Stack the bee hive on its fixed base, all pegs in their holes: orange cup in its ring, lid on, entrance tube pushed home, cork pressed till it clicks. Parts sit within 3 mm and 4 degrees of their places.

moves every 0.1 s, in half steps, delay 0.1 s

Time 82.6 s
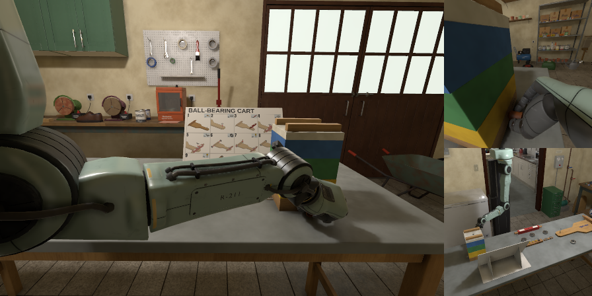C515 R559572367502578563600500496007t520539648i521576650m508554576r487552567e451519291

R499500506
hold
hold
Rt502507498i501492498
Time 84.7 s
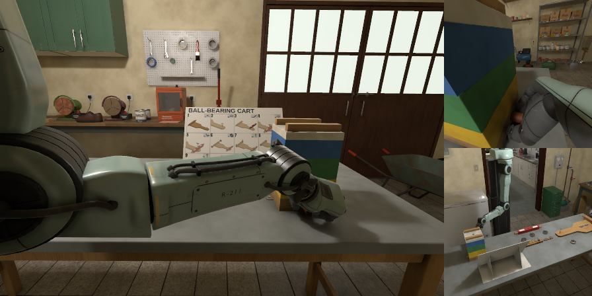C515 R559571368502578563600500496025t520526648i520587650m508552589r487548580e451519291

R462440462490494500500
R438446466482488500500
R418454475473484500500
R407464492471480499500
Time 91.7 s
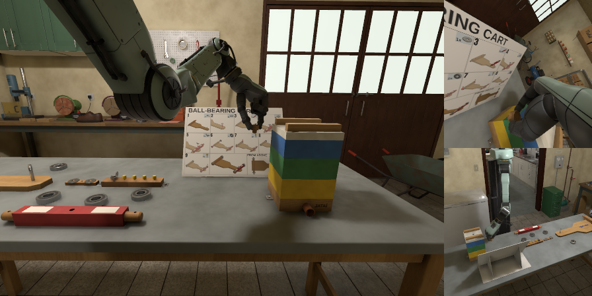C515 R529521419514594468589501545011t519534649i521575650m509554576r487551567e465498344

R555412480496514501500
R565422472498514500500
R572442458499512502500
R574464443499512502500
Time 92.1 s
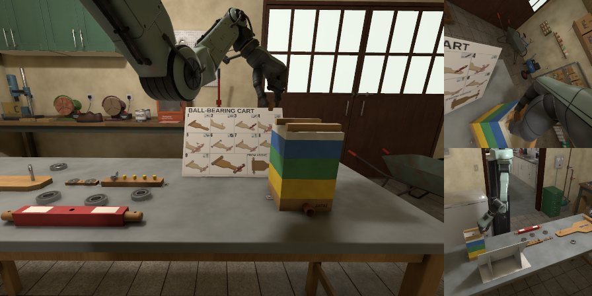C515 R542502414510594466593503535011t519534649i521575650m509554576r487551567e474489352

R572490431499514502500
R564514427498512500500
R549536432498508500500
R532550445500506500500
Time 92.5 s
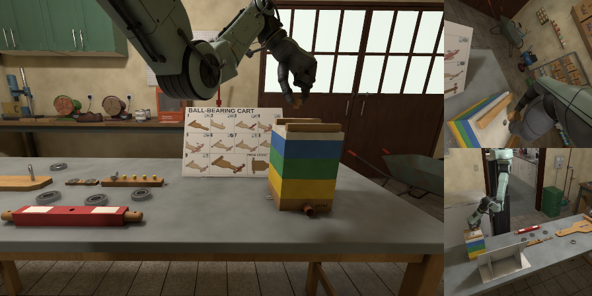C515 R557502399505593465596505527011t519534649i521575650m509554576r487551567e483488347

R515548470
R504536491
R500522500
R500510500
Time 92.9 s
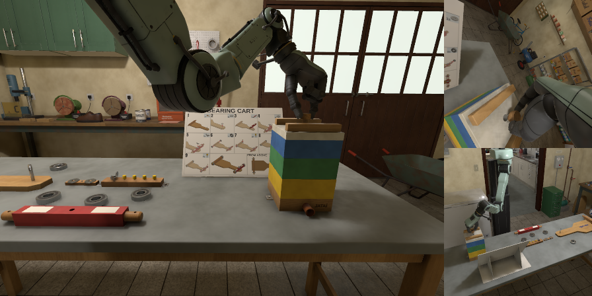C515 R560511393504593465597506525011t519534649i521575650m509554576r487551567e484493341

hold
hold
hold
hold
R498506500498500500500
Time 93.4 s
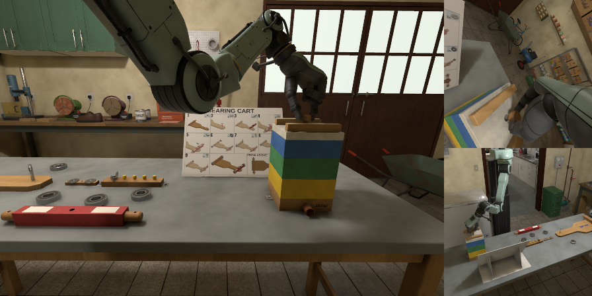C515 R560512393504593465597505525011t519534649i521575650m509554576r487551567e483494340

R498510500496500501500
R498510500
R499508502
R500508500
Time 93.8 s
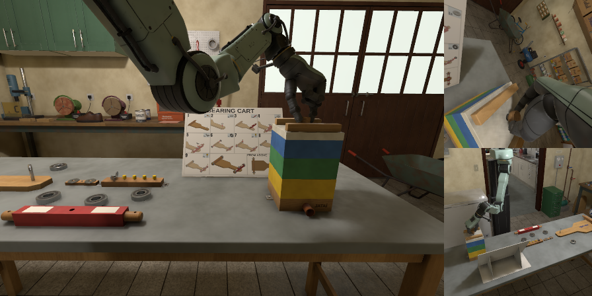C515 R560514393504593463597506525011t519534649i521575650m509554576r487551567e483494340

R500508500
R500510500
R500512500
R500508500
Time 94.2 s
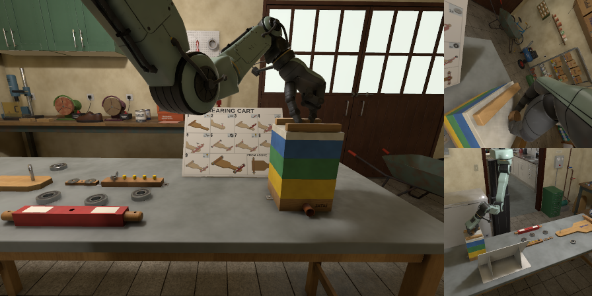C515 R560516393504593463597506525011t519534649i521575650m509554576r487551567e483495340

hold
hold
Rt501510498i501491498
Rt500499500i500499500
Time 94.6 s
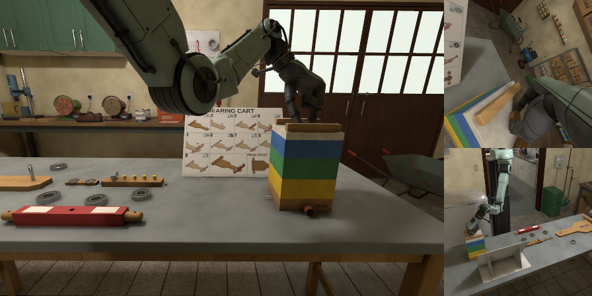C515 R560516393504593463597506525011t519534649i521575650m509554576r487551567e482495340

Ri500501500
hold
Rt500500499i500501500
Ri500502500
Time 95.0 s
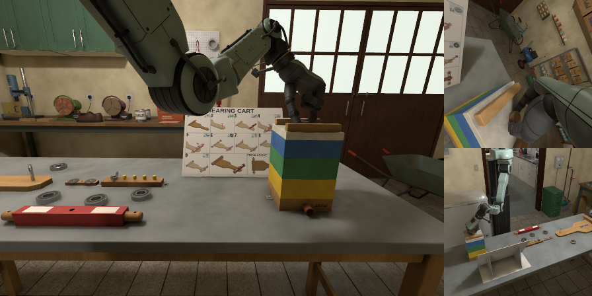C515 R560516393504593463597506525014t519532649i521576650m509554576r487551567e482495340

Rt500496500i499506500m500500501r500500501
Rt501493500i499512500m500500502r500498506
Ri498513500m500499509r500497508
Rt500497500i498512500m499501508r500497508
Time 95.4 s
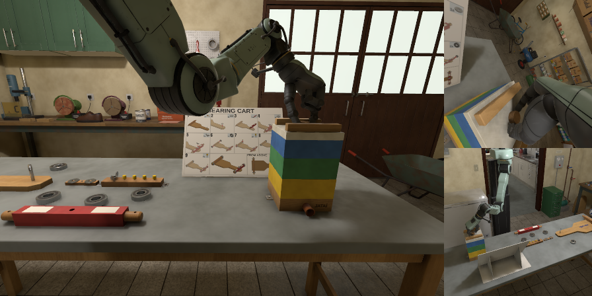C515 R560516393504593463597506525022t519527648i520582649m509553577r487550570e482495340

Rt500501500i499508500m499500507r500499507
Rm500500506
R500492500i500503501m500499505
R500474500i500501501r500500501
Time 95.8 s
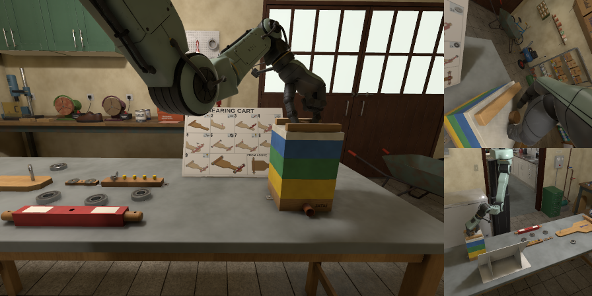C515 R560516393504593463597506525026t520526648i519590649m508553587r487548579e482495340

R502464500506500499500i500496500r500500501
R506470499515500494500i501494500
R511482495523498492500i500495500
R515490494531498490500i500497500
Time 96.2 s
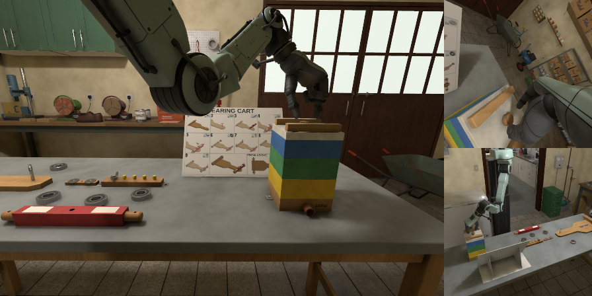C515 R561510393506595470597501525025t520527648i520588650m508552589r487548580e483495339

R517498496534498489500
R517500496536498489500
R516504496531500490500
R510510498523500494500
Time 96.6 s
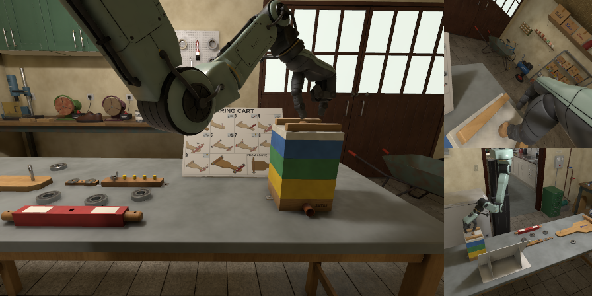C515 R565510393514599496596487525024t520527648i520586650m508552589r487548580e481501330

R506518499514498497500
R502524500
R500528500
R502536500
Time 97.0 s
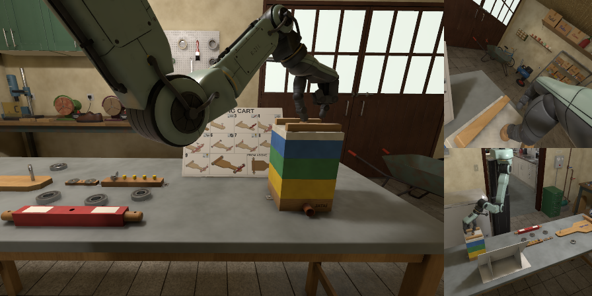C515 R566511394516599505595483525023t520528648i520586650m508552589r487548580e479504325

R504540501t500498501
hold
R507538502498502499500t500496502
hold
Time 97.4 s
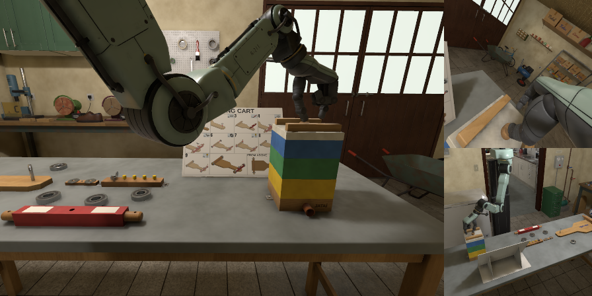C515 R565512393515599506595484525021t519529647i520586650m508552589r487548580e479504325

Rt501495502
R504532501t501489502i500504500
R504516501t501484502i500508500
R504492501497500495500t501478501i500511500
R502462501498500492500t501475501
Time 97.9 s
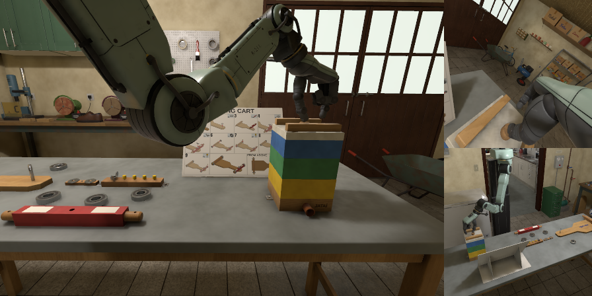C515 R566512393515599505596484524025t520528648i520590650m508553589r487548580e479504325

R496434499502500489500
R493424498503500487500t500501499
R495438497503500487500t499508499
R500460500502500491500t499509499
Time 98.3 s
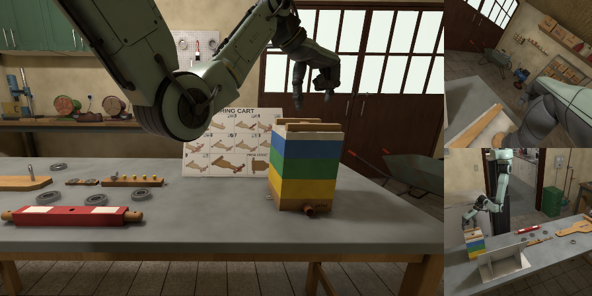C515 R566500393522597506594477524051t520505649i520598650m508553589r487548580e480503328

R502480501501500496500
R500490502
hold
hold
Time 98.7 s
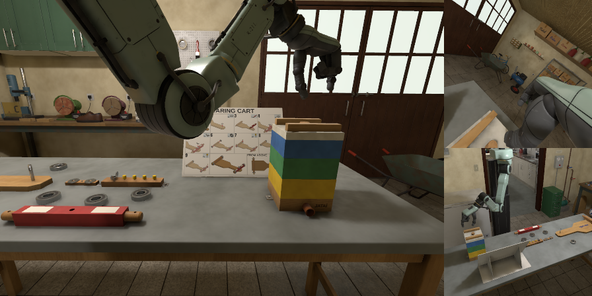C515 R566494394526596507593473524043t520513648i520598650m508553589r487548580e480502329

hold
hold
hold
hold
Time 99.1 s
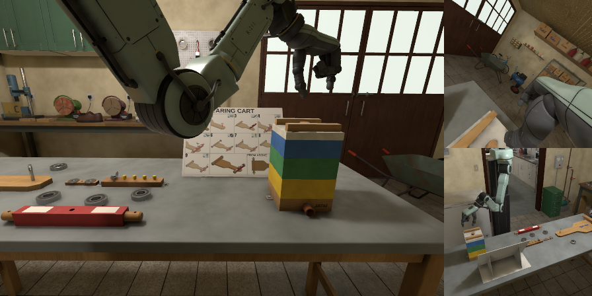C515 R566493394526596507593473524043t520513648i520598650m508553589r487548580e480502329

hold
hold
hold
hold
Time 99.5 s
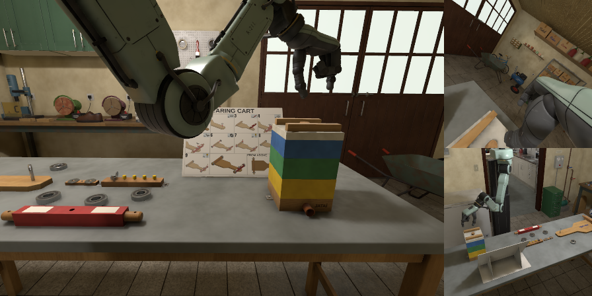C515 R566493394526596507593473524043t520513648i520598650m508553589r487548580e480502329

hold
hold
hold
hold
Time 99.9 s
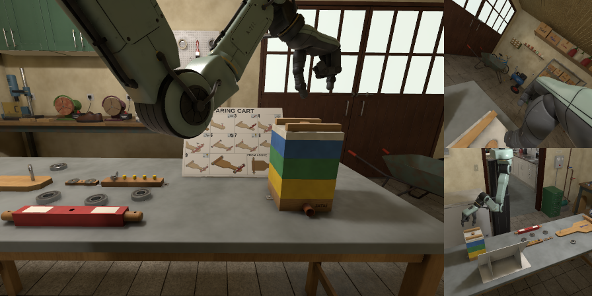C515 R566493394526596507593473524043t520513648i520598650m508553589r487548580e480502329

hold
hold
hold
hold
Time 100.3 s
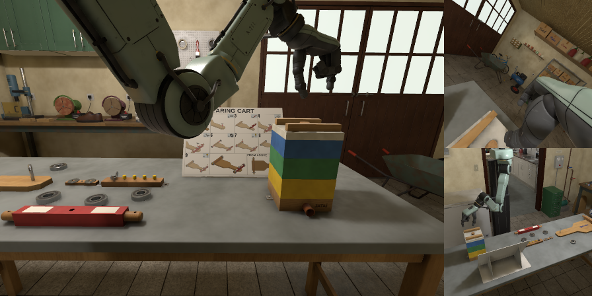C515 R566493394526596507593473524043t520513648i520598650m508553589r487548580e480502329

done
